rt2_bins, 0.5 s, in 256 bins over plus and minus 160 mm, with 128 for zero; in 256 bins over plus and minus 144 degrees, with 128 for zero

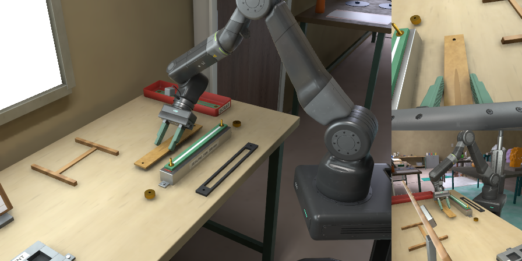R 577 -151 26, 42 61 -67, 82 -57 0, 45. Base. Camera 458 975 705, 2 -87 -49, -100 0 -3

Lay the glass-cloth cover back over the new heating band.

0 105 143 185 128 128 128 174 128 128 128
